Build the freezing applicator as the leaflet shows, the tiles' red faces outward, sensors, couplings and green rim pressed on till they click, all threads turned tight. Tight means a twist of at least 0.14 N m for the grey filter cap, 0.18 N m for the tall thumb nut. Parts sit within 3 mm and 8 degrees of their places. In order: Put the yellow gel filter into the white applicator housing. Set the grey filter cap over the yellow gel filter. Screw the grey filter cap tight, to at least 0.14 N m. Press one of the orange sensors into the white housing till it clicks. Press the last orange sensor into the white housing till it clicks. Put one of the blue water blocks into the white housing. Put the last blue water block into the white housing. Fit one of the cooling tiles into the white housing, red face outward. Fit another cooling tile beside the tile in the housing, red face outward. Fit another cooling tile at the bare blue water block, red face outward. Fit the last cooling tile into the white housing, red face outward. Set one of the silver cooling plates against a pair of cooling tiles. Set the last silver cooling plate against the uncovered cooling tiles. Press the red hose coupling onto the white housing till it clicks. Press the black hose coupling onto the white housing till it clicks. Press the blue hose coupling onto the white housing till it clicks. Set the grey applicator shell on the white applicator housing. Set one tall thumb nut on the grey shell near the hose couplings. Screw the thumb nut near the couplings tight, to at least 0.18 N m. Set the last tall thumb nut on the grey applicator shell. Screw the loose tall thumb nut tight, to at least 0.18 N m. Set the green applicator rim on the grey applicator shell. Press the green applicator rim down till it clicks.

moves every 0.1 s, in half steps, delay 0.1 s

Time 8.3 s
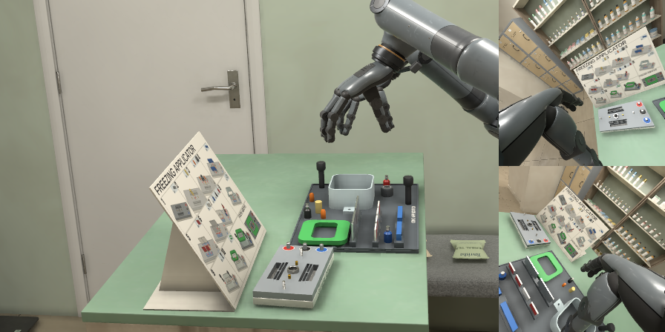C516 R565625729500600501402500483096t517487622i529606624m506607625r482607621e657633750 L545600627500600500599500517096t517513622i529394623m506393625r482393621e604569550

hold
L489500474500494500500
L475500433500486500500
L467500403500480500500
L468500394500478500500
L473500397500478500500
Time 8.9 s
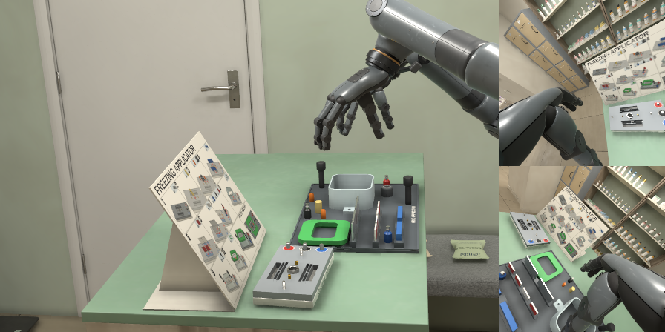C516 R565625730500600501402500483096t517487622i529606624m506607625r482607621e657633750 L539600612500600500596500528096t517513622i529394623m506393625r482393621e607570544

L478498399500478500500
L481498400500478500500
L485500400500478500500
L489500399498478501500
L493500399498480501500
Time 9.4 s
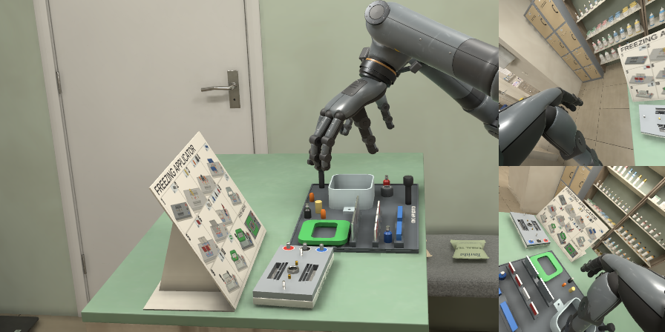C516 R565625730500600501402500483096t517487622i529606624m506607625r482607621e657633750 L534599584500600501588500547096t517513622i529394623m506393625r482393621e613572531

L499500403500480500500
L503500406500480500500
L503500408500480500500
L506500409499482498500
L511500411499482498500
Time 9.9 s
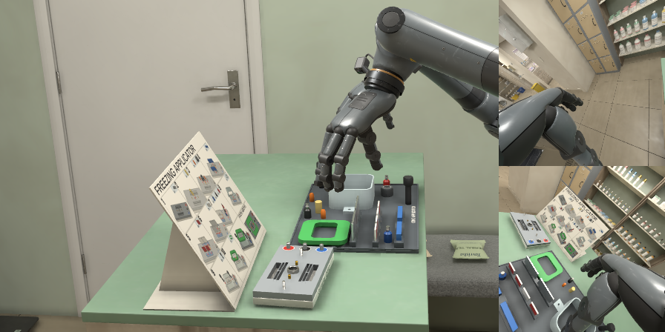C516 R565625729500600501402500483096t517487622i529606624m506607625r482607621e657633750 L534600558499600501578500563096t517513622i529394623m506393625r482393621e622574521

L515500414498482501500
L517500420498482501500
L516498424500482500500
L517498426500484500500
L520500427500486500500
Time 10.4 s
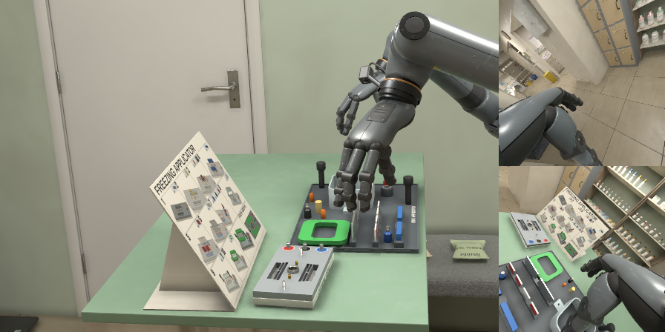C516 R565625729500600501402500483096t517487622i529606624m506607625r482607621e657633750 L538599536499600500567500575096t517513622i529394623m506393625r482393621e631575514

L521500431500486500500
L523500434500486500500
L518500454500490500500
hold
hold
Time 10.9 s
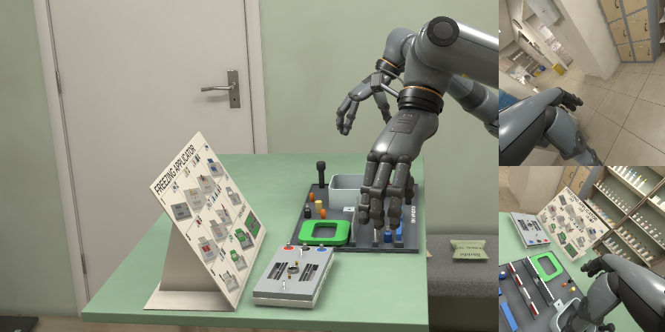C516 R565625729500600501402500483096t517487622i529606624m506607625r482607621e657633750 L544600520499600501558500582096t517513622i529394623m506393625r482393621e639577510

hold
hold
hold
R502498499 L502498499
R500490500e500492500 L502490499e501486502
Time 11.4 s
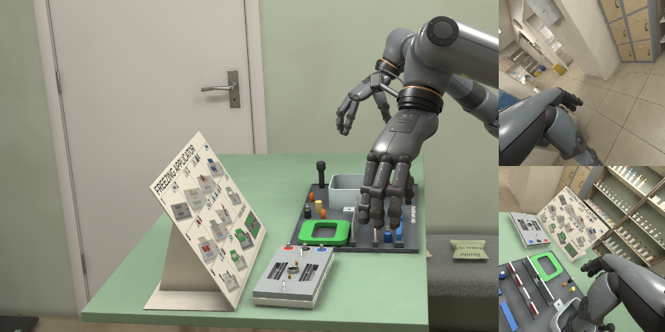C516 R565625729500600501402500483096t517487622i529606624m506607625r482607621e657633750 L544600521499600500558500582096t517513622i529394623m506393625r482393621e639577510

R500476500e500476500 L500476500e501472502
R500462500e500462500 L500462500500498500500e498460501
R502452499e498454501 L502454499e498456501
R502446499e496452502 L502446499e499454503
R500452500e496456502 L500452500e499456503
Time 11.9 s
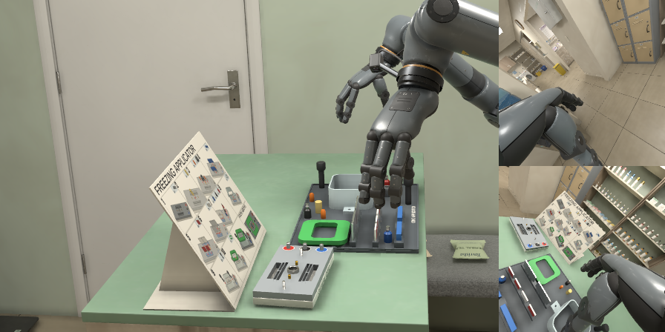C516 R565616729500600501402500483096t517487622i529606624m506607625r482607621e657626750 L544590521499600500557500582096t517513622i529394623m506393625r482393621e639569510

R500458500e498460501 L500458500e498460501
R500462500e500462500 L500460500e500462500
R500464500e502464499 L500464500e500462500
R500462500e500462500 L500464500e500462500
R500460500e500460500 L500462500e500462500
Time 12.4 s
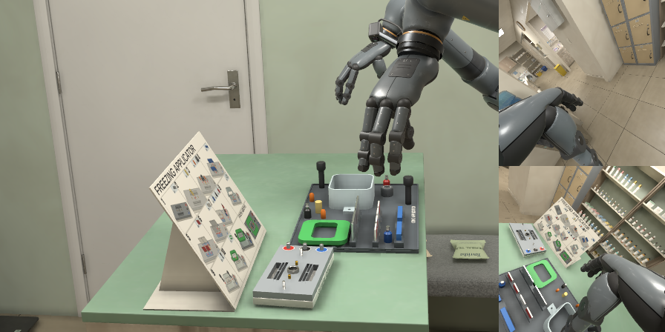C516 R565605729500600501402500483096t517487622i529606624m506607625r482607621e657615750 L544579521500600500557500582096t517513622i529394623m506393625r482393621e639558510

R500462500e500462500 L500460500e500460500
R500464500e502464499 L500464500e500462500
R500470500e506466498 L500470500e501464497
R500484500e506478498 L500484500e503476497
hold
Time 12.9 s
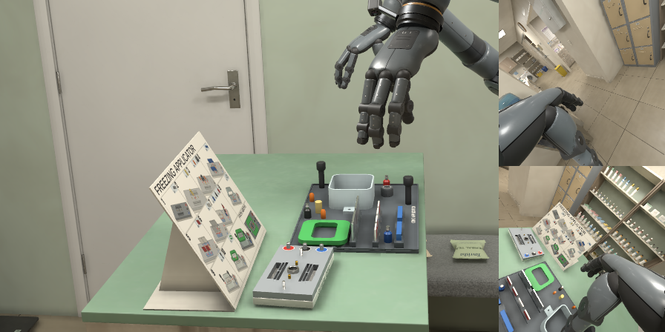C516 R565596729500600501402500483096t517487622i529606624m506607625r482607621e657604750 L544570521499600500557500582096t517513622i529394623m506393625r482393621e639548510

hold
hold
hold
hold
B502500493
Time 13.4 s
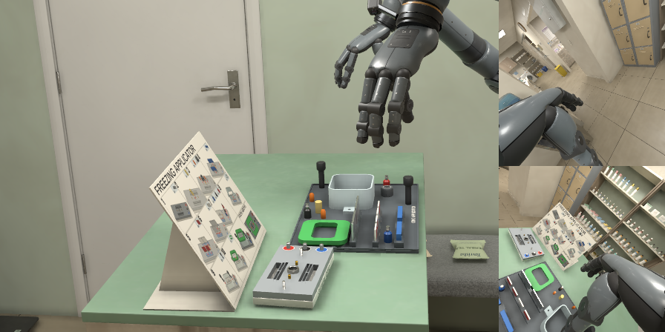C516 R565596729500600501402500483096t517487622i529606623m506607625r482607621e657604750 L543570521499600500557500582096t517513622i529394623m506393625r482393621e639547510

B506500477
R500500500 B510500458
R497502503 L493502505 B512499446
R497504508 L492502507497502499500 B512499448
B510500461
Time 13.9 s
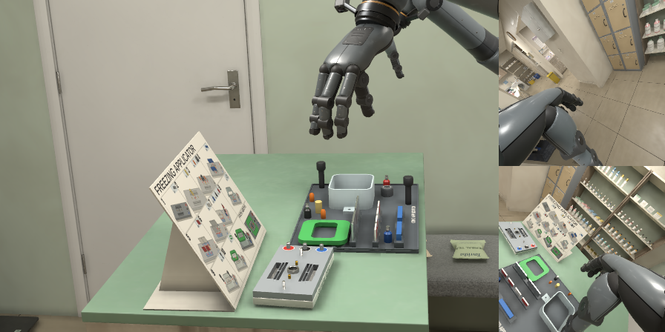C516 R574596742500600501400500495096t517487622i529606623m506607625r482607621e666604751 L526570538499600501567500574096t517513622i529394623m506393625r482393621e623547514

L504496500500500500500 B505500482
R505494491 L510496492
R504494490 L508498488
hold
hold
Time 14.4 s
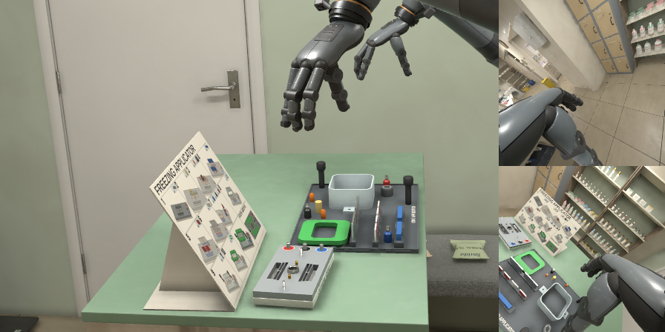C516 R578595747500600501400500500096t517487622i529606623m506607625r482607621e673604751 L521570545500600500571500570096t517513622i529394623m506393625r482393621e612546518

hold
hold
hold
hold
hold
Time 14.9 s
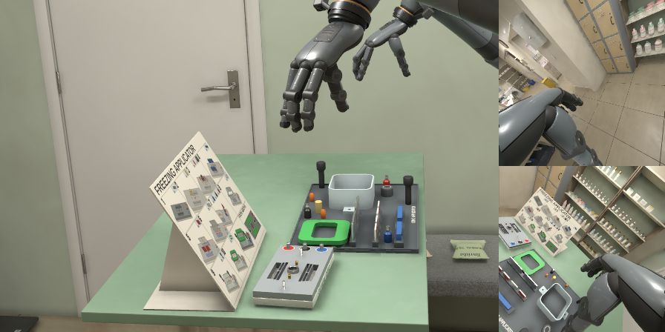C516 R578596747500600501400500500096t517487622i529606623m506607625r482607621e672604751 L520570545500600500571500570096t517513622i529394623m506393625r482393621e612547518

hold
hold
R494502502503498501500
R489502500504498500500
R482502499507496501500e486498503
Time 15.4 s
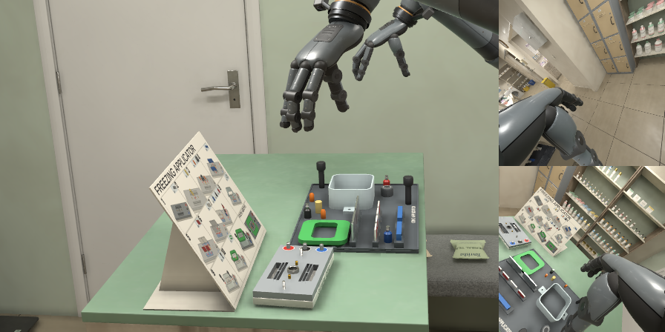C516 R577596747499600502400499499096t517487622i529606623m506607625r482607621e672604751 L520570545500600500571500570096t517513622i529394623m506393625r482393621e612547518

R475502497510494503500e484500504
R467504498512494504500e481498506
R461506501517492504500e476496505
R457504500521490504500e474494506
R452504498525488507500e474494506
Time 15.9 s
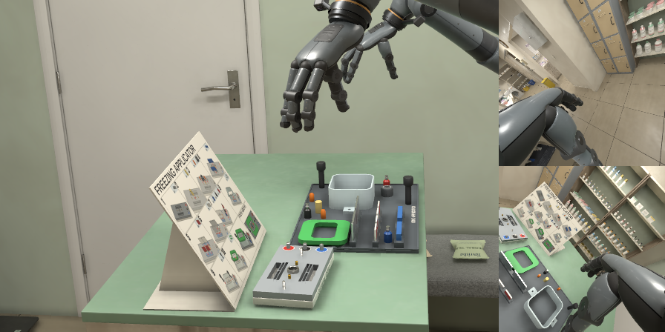C516 R569597748497599514400498493096t517487622i529606623m506607625r482607621e668602752 L520570545500600500571500570096t517513622i529394623m506393625r482393621e612547518

R448504495528488506500e471492508
R444502495531486507500e466488507
R439500495535484507500e466484507
R437498493540482507500e464484506
R437494493544480508500e461482505
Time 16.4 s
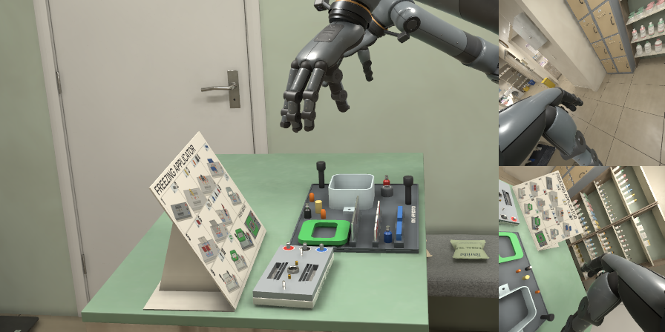C516 R553597747488591540402496479096t517487622i529606623m506607625r482607621e659599754 L520570545500600500571500570096t517513622i529394623m506393625r482393621e612547518

R436492492549478508500e463480504
R436488487553476508500e465476504
R436484485558474509500e469474504
R439482484561472507500e468472502
R441480483566472508500e473468502
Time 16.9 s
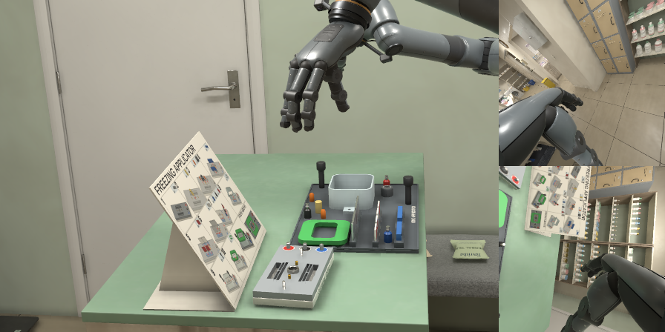C516 R535593746470561574409505459096t517487622i529606623m506607625r482607621e648592756 L520570545500600500571500570096t517513622i529394623m506393625r482393621e612546518

R446476479570470506500e472464501
R451476475573470505500e474462500
R454476473577470503500e478458500
R460480471580468500500e485460500
R466480469584466498500e494458500
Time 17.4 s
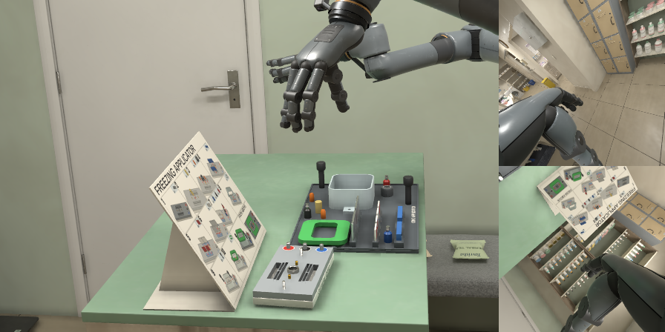C516 R521585740447503585421535450096t517487622i529606623m506607625r482607621e641582756 L520570545500600500571500570096t517513622i529394623m506393625r482393621e612547518

R469480465587464497500e495456498
R473484459591462495500e499456498
R477486453597460493500e500456496
R481494447605458492500e502456495
R485504443612458489500e505460496
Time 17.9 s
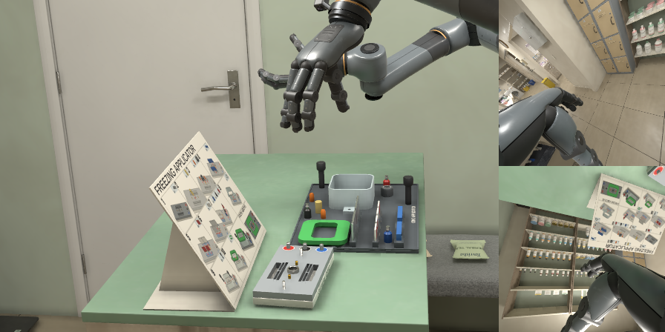C516 R513579728423449539438573473096t517487622i529606623m506607625r482607621e639571755 L520570545500600500571500570096t517513622i529394623m506393625r482393621e612547518

R493518440616456487500e507464495
R500532442619454486500e508466494
R507544448619454486500e508470494
R512552454618454486500e507476495
R513556462615452485500e503482497
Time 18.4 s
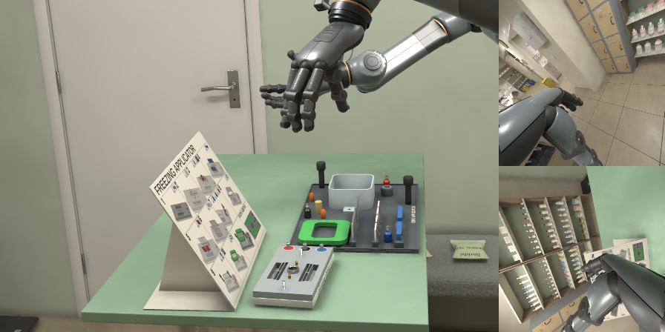C516 R512587710420465451445574537096t517487622i529606623m506607625r482607621e641562754 L520570545500600500571500570096t517513622i529394623m506393625r482393621e612547518

R515558474609454486500e501486497
R520556485603454488500
R523552497597454488500
R522550517592460486500
R523548530585462487500
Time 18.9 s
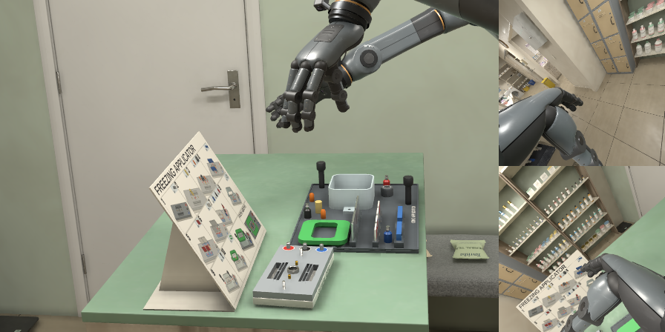C516 R518605705450540424427528563096t517487622i529606623m506607625r482607621e641558753 L520570545500600500571500570096t517513622i529394623m506393625r482393621e612547518

R524542538578462485500e496486495
R524536548573466483500e496484495
R524524553567470483500e498488496
R523524557560474482500e498490496
R520514554551476483500
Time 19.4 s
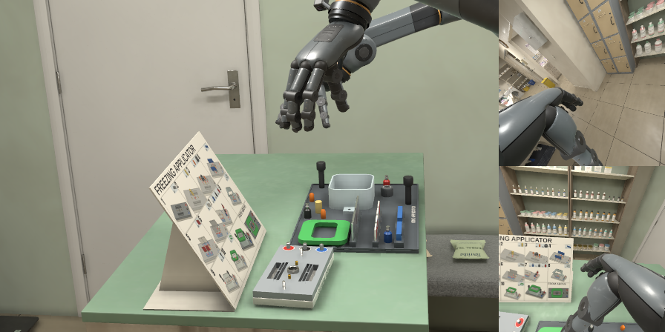C516 R526617718479588458411501546096t517487622i529606623m506607625r482607621e640555752 L520570545500600500571500570096t517513622i529394623m506393625r482393621e612546518

R519508553545480484500
R520506548539484484500
R517502543533488486500
R514500535526490489500
R511500526520492492500
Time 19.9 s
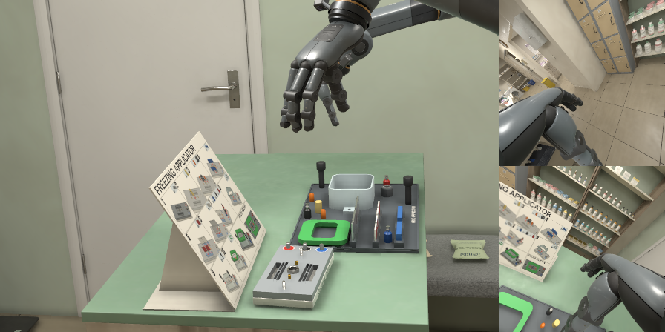C516 R532620733496600492405499531096t517487622i529606623m506607625r482607621e640554752 L520570545500600500571500570096t517513622i529394623m506393625r482393621e612547518

R507500517513494495500
R503498507507498497500
R502500504
R500500500
hold
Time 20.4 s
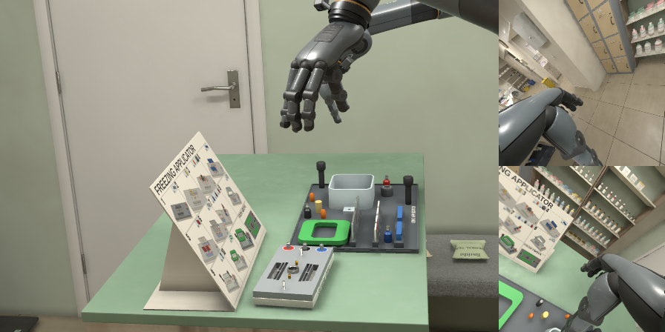C516 R533620736500600500404500528096t517487622i529606623m506607625r482607621e641554752 L520570545500600500571500570096t517513622i529394623m506393625r482393621e612547518

hold
hold
hold
R499500498
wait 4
Rr501487502
Rr503461495
Rr505440469
